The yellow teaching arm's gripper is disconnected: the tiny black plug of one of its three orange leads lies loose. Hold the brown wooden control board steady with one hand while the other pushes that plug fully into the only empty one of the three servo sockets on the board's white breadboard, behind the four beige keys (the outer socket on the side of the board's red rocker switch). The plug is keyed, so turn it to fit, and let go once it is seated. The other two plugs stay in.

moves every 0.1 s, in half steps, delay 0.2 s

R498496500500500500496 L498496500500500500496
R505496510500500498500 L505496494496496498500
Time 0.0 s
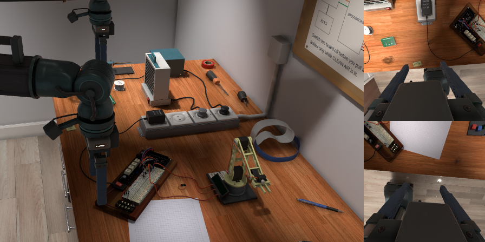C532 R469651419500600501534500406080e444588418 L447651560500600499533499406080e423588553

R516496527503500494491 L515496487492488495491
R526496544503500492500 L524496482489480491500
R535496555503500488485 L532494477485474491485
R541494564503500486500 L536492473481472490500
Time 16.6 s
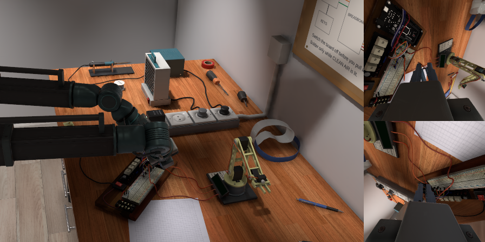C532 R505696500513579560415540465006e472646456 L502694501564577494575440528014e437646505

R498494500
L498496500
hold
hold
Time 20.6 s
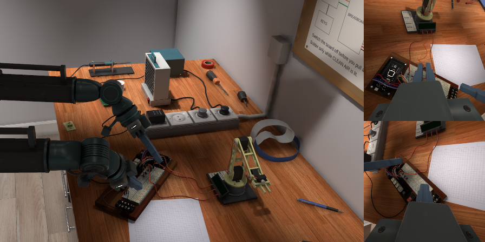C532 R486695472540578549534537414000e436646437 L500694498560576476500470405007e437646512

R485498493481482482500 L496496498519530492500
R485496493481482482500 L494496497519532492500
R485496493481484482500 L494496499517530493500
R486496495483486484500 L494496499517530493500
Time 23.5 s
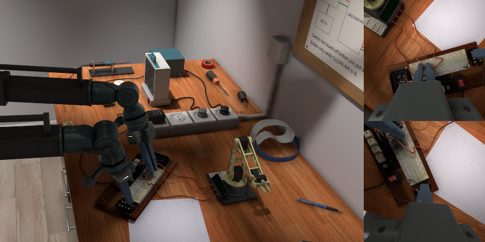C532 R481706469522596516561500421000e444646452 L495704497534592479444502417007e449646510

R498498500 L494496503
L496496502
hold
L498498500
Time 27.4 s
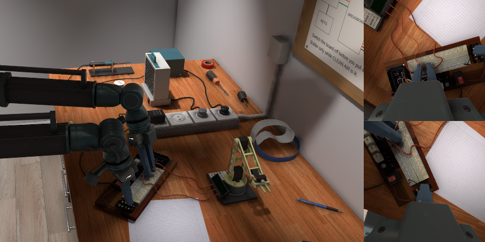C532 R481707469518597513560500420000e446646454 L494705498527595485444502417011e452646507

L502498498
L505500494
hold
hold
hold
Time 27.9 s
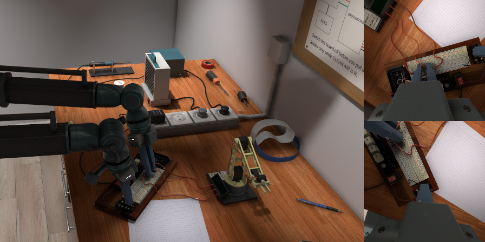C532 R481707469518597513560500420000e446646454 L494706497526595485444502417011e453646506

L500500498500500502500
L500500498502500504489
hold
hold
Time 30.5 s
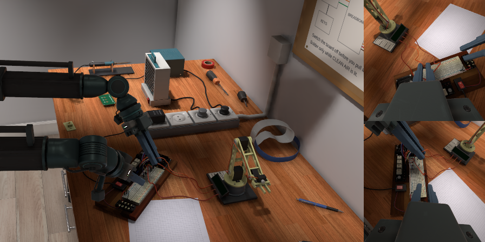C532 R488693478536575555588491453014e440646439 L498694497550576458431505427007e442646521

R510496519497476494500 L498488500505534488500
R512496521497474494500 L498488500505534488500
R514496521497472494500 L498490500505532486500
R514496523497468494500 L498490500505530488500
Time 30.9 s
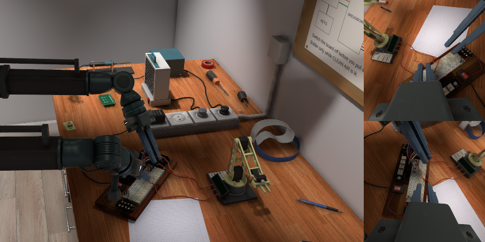C532 R490693482530575559594487469014e448646441 L498692497545574449417513445007e445646526

R516496523497466494500 L498490498503526490500
R518496524496464496500 L498492500503516492500
R516496525498464496500 L498492500501508494500
R514494525501464494500 L498494500500504498500
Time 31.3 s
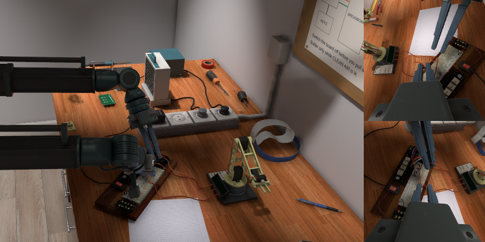C532 R495694487516576563598482497014e460646443 L498691496540572443409522465007e448646529

R514494523501464494500
R514494519500468496500
R513492517500474496500
R507492513502480498500
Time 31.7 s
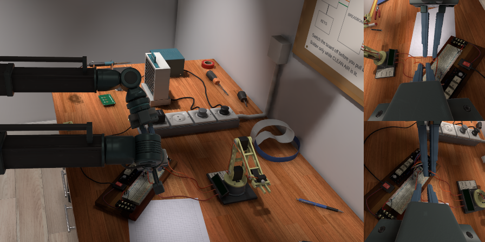C532 R498694492503575566595478520014e472646447 L498691496539571442409523466007e448646529

R503492508502486498500
R502494504500492498500
R500496502500498500500
R498496500
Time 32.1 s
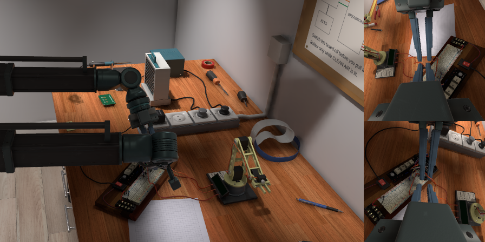C532 R500693495496575566591476533014e478646448 L498691496539572442409523466007e448646529

hold
hold
hold
hold
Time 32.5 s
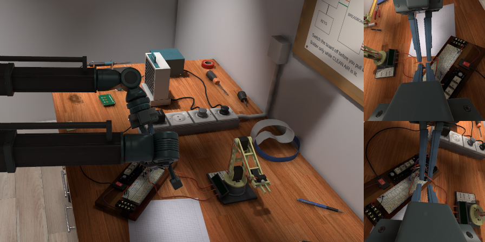C532 R500693495495575566591476533014e478646448 L498691496539572442409523466007e448646529

R498494500
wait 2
R498496504
R497496508 L498494500
R497498512 L498492500498502498500
R497498512498500500500 L498492502
R495498512 L498492502498502500500
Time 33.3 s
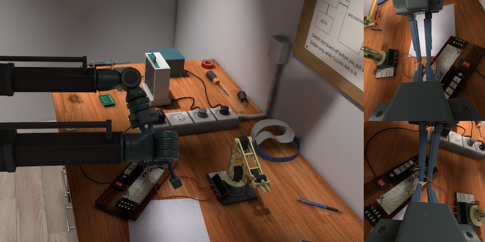C532 R500693496495575566591476533014e477646450 L498691496539571442409523467007e448646529

R495496512498500498500 L498492500498500500500
R495496510 L498492500
R495496506498500500500
hold
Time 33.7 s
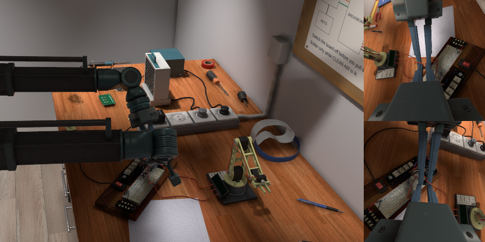C532 R499694498496576565591476533014e476646452 L498690496539570441409523467007e448646530

hold
R500494500500500500494
hold
hold
hold
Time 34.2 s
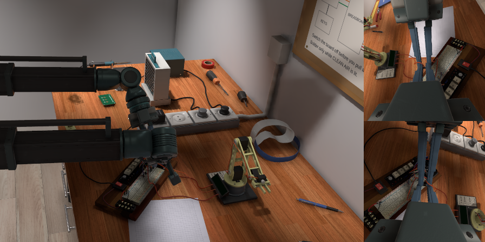C532 R499694499496576565591477533014e477646452 L498690496540570441409523467007e448646530

hold
R498496502498500498497
hold
R498494500
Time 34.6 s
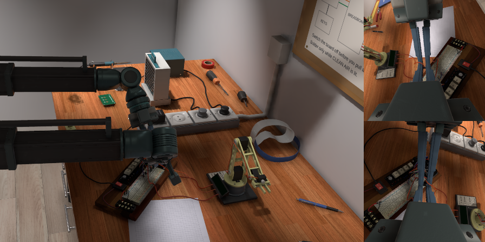C532 R499694499496576565591477533007e477646453 L498690497540570441409523467007e448646530

R498494500500500500500
hold
hold
hold
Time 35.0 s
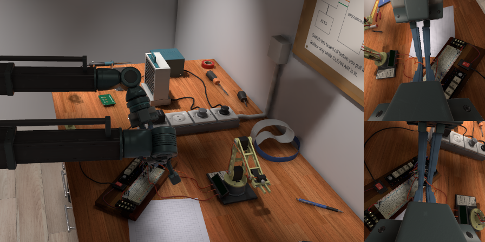C532 R499694499496576565591476533006e476646453 L498690496539570441409523467007e448646530

L498494500500500500515
L498494500500500500506
hold
hold
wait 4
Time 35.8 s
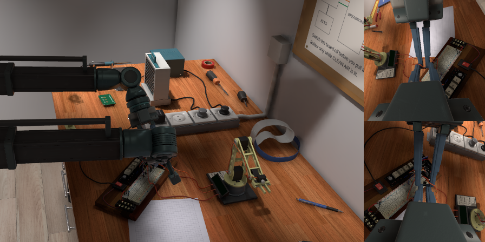C532 R499694499496576565591476533006e476646453 L498690496539570441409523467013e448646530

hold
L498494502500504498500
R498494500 L498494500501510494500
R500494500502500500500 L498492500503514492500
R500492500 L498492500503516490500
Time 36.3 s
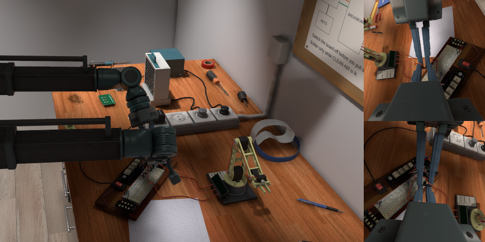C532 R499694499496576565591476533006e476646453 L498690496538570440408525470013e449646531

R498492500502500500500 L496492500503514490500
L496492498503512492500
R498494500502500500500 L496492498501510494500
L498494500500508496500
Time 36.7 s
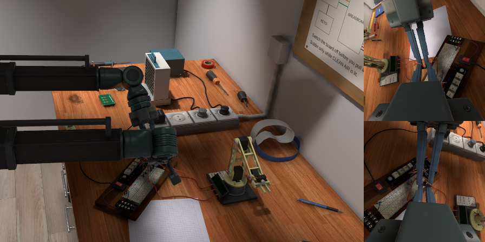C532 R499693499496575566591476533006e477646452 L497689496537569437407532481013e450646532

hold
hold
L498494500500500498500
hold
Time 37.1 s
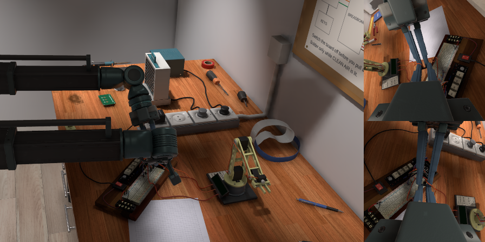C532 R499693499496575566591476533006e477646452 L497689496535568436407533484013e450646532

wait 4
L498496500500500500487
hold
hold
L498496502
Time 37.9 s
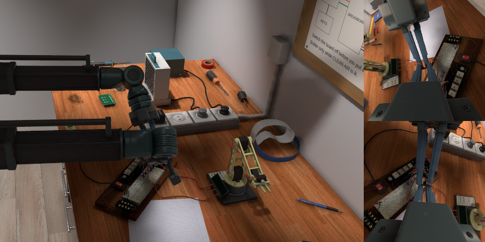C532 R499693499496575566591476533006e477646452 L497689496536568436407534484008e450646532

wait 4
R498496500500500500506
L498496500
hold
hold
hold
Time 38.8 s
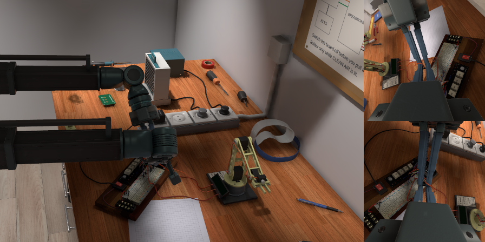C532 R499693499496575566591476533012e477646452 L497689496536568436407534484007e450646532

hold
R498494496502500500500
R504486480506498503500 L498496500500498500500
R505480462510500505500 L498496500500496502500
R498488456505514508500 L500498500497488506500
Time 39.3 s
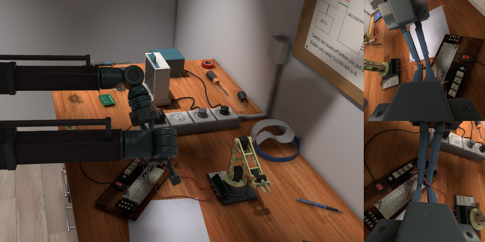C532 R500692496494573568592477533012e478646450 L497689496536569437407533483007e450646532

R487500461497528510500 L500500500497480508500
R481506468493534509500 L498500500497478508500
R479508470493536509500 L498500502497478508500
R480506472493536509500 L498500502497478508500
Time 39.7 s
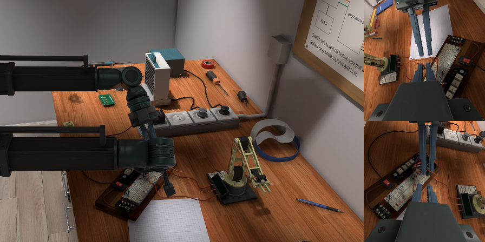C532 R498693488501574567597483517012e472646442 L498690496540570440408528472007e448646530

R480504474495536510500 L500500500497478508500
R480502476495536508500 L500500498497478508500
R480504476495538508500 L498500500497478508500
R478502478497538508500 L498500500497478508500
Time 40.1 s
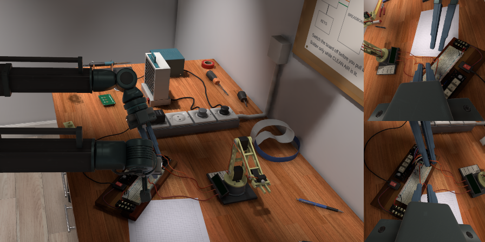C532 R493695482516577561599491486012e460646439 L498691496545572447414521454007e445646527

R478500478499536506495 L500500500497478508500
R478498478500536504500 L500498500495476506500
R478496478502538504500 L498498502495476506500
R478496478504538504500 L498498502497478506500
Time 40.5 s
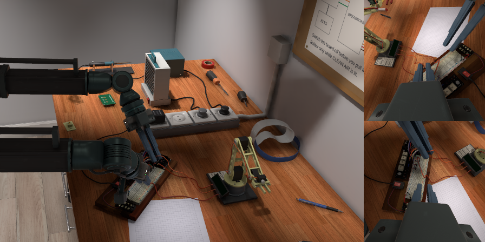C532 R489696477527579556593495463012e448646438 L498692496549573452421515441007e442646523

R478494478504536502497 L498500500497478506500
R478494478504536500500 L500500500495476506500
R478492478504538500500 L500500500495474506500
R478492480504538500500 L498500500497472506500
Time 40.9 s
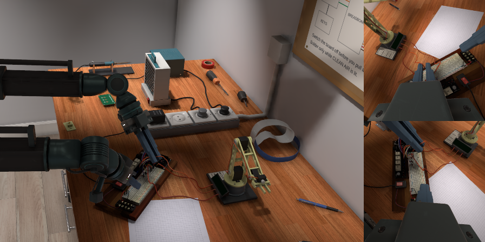C532 R484695472541578547576499435000e435646438 L498693496554574460434509426007e440646519

R479494482502534500500 L498504500497472506500
R487510491493524507500 L496512502503478510500
R494526497483512517500 L496518502507484515500
R500532500480504520500 L496520502509492515500
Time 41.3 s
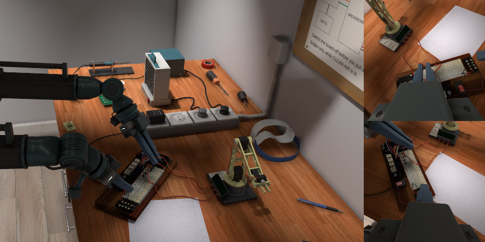C532 R481697469547581536560500420000e426646440 L498695496555578471448505415007e438646514

R500528500484500523500 L494516503507500515500
R500518500488498519500 L494510503505502510500
R498510500491498513500 L494504501503502506500
R496504500495498508500 L494500499502502504500
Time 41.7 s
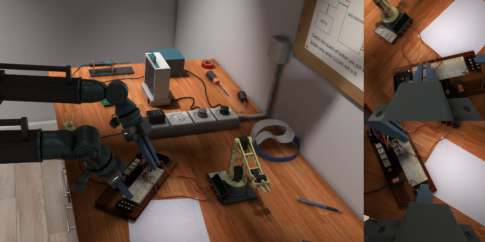C532 R482702469536589527560500420000e434646446 L497699497549584475449505414007e442646511

hold
L500496500
hold
hold
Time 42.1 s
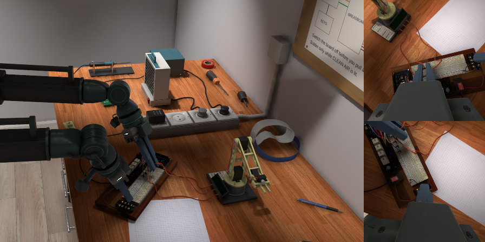C532 R481703469532591525561500421000e436646447 L497699497547585476448504415007e442646511

hold
R500498500498500502500 L498498500502500502500
R500500500498500504500 L498502500502502504500
R500504502495500506500 L498504500503504506500
R498504502493500507500 L498506500505504506500
R498504502493500509500 L498506500505502508500
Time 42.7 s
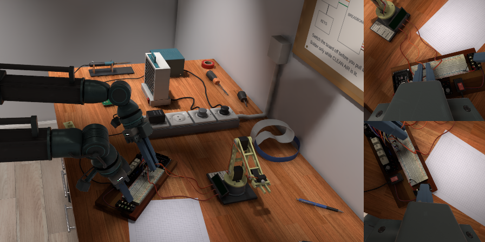C532 R482704469531592524561500420000e438646448 L497700497545586476447504415007e444646511

R498504500493500509500 L496506500505502510500
R500502500493500509500 L494506501505502510500
R498502500493500507500 L494504501505502510500
R498500500495500506500 L492502503
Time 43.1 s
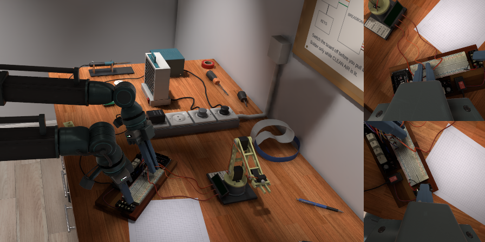C532 R482706469524595519561500421000e442646451 L496703497538590479445504417007e448646509

R498500500495500506500 L490502505502500504500
R498500500495500506500 L490500505502500504500
R498498500496500504500 L492498503
R498498500498500504500 L494498503
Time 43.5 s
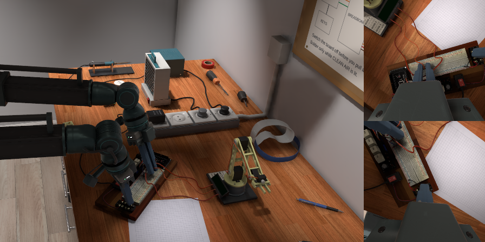C532 R482707469520597515561500420000e445646453 L495704497534592480444503417007e449646509

hold
hold
L498498500
hold
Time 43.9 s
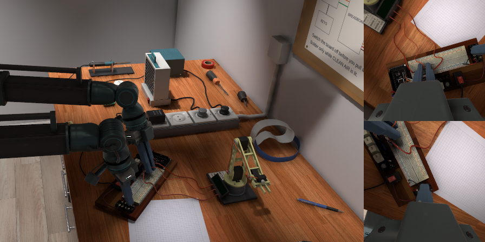C532 R482707469518597514561500420000e446646454 L494704498533592481444503417007e449646509

hold
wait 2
L500500500500500502500
L500500500502500502500
L500502500502500504500
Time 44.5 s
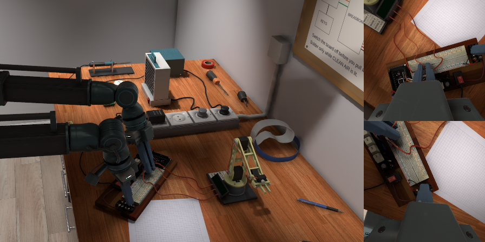C532 R482707469518597514561500420000e446646454 L494704498532593481444502417007e449646509

L500502500502500504500
L500502502504500504500
L500502500504500504500
L500502500501500506500
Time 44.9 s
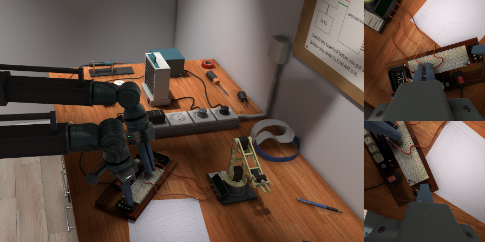C532 R482707469518597514561500420000e446646454 L494705498530594482444502417007e451646509

L500502500501500506500
L500502500502500504500
L500500500502500502500
L500500500502500502500
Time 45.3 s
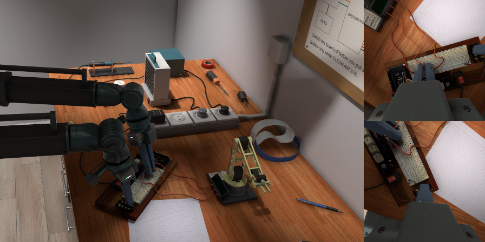C532 R482707469518597514561500421000e446646454 L494706498526595483444501417007e453646508

L500502500502500502500
hold
hold
hold
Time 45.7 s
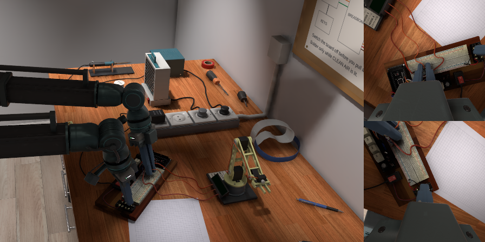C532 R481707469518597514561500421000e446646454 L494706498525596484444501417007e454646507

L500500500500500502515
L500500500500500502504
hold
hold
L500498500500500500497
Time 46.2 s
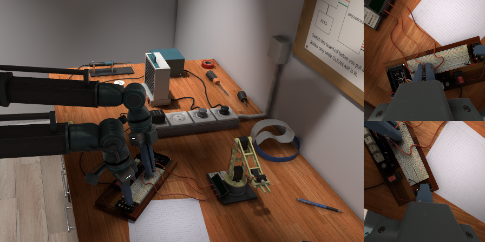C532 R481707469518597514561500420000e446646454 L494706498524596484444500417011e454646508

L500498500500500500495
hold
L500498500500500500503
hold
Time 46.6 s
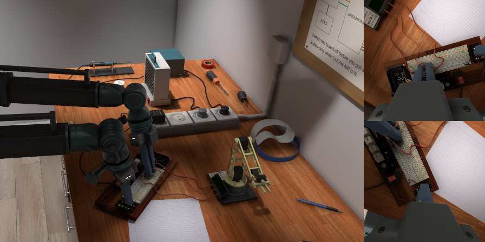C532 R481707469518597514561500420000e446646454 L494706498524596484444500417007e454646508

hold
hold
hold
L498498500500500498500
L498498500500500498490
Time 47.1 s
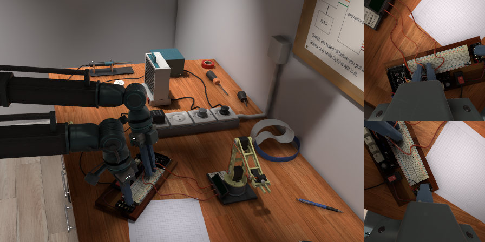C532 R481707469518597514561500420000e446646454 L494706498524596484444500417010e454646508

L498498500
hold
hold
hold
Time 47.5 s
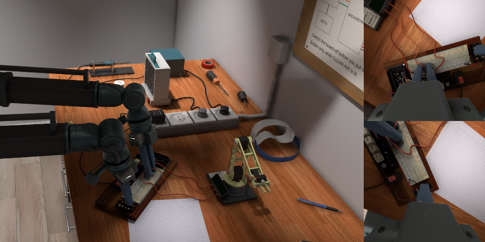C532 R481707469518597514561500420000e446646454 L494706498525596484444501417007e454646507

hold
L500496500498500498500
L500494502494500495500
L500492502495498492500
L500490500495496492500
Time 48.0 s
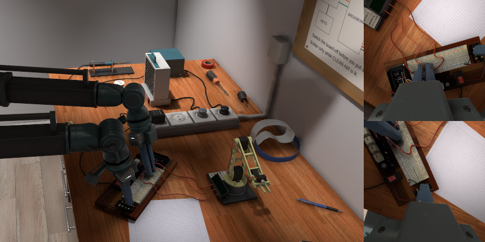C532 R481707469518597514561500420000e446646454 L494705498527595482444500417007e453646509

L498492500495492492500
L500492502497490494500
L500494500496490496500
L500494500496492496500
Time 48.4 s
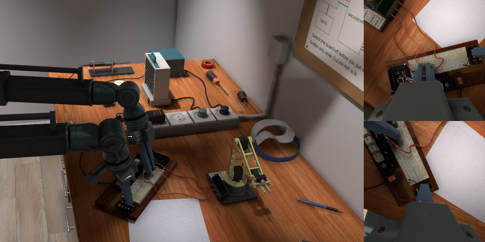C532 R481707469518597514561500420000e446646454 L494704498533593481449501414007e449646509

L500496500498494498500
L500498500500496498500
hold
L500498500500498500500
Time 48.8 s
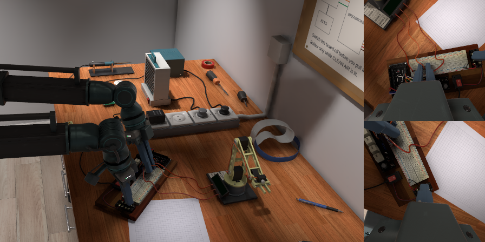C532 R481707469518597514561500420000e446646454 L494703498536592482453500412007e447646509

hold
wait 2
R500496502 L498496500
R500494502 L498492500
R500492502
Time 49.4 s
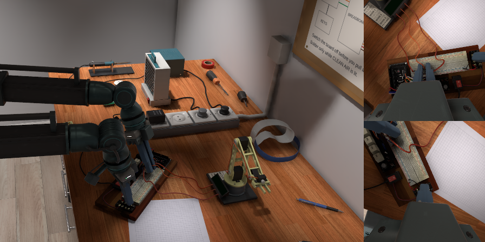C532 R481707469518597514561500420000e446646454 L494703498536592482454500411007e447646509

hold
L498494500
hold
hold
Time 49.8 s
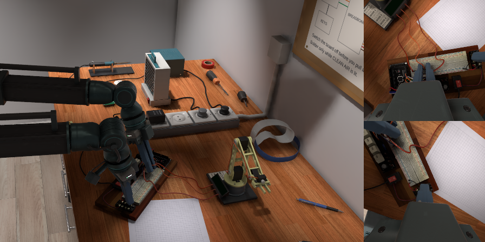C532 R482707469518597514561500421000e446645454 L494703498536592482454500411007e447645509

R498496500498500502500 L498496500500500502500
L498498500502500504500
R498498500498500504500 L498502500503498506500
R498498498495500506500 L498502500505498506500
R500498500495500506500 L498502500503498506500
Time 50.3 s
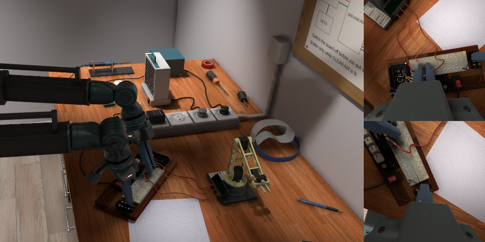C532 R481707469516598512561500421000e447645454 L494704498533593483454500411007e449645508

R498498500496500504500 L496500500503500506500
R498498500498500502500 L498500500
R498498500498500502500 L498500500502500502500
hold
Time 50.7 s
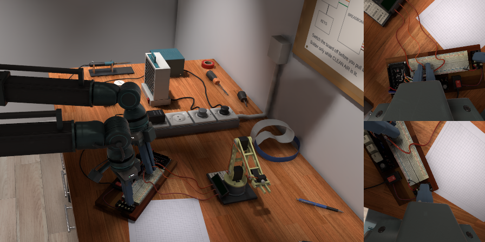C532 R482707469513599509561500421000e449645456 L494704498529595486455500411007e451645507

hold
L500498500502500502500
L500500500502502502500
L498500500502502502500
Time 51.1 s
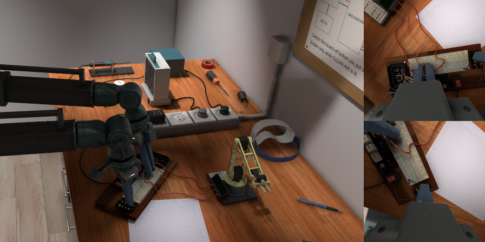C532 R482707469512599509561499420000e449645456 L494705498528595487455501411007e452645506

L498500502504500502500
L500500500504500504500
L500502500504500504500
L498500500504500504500
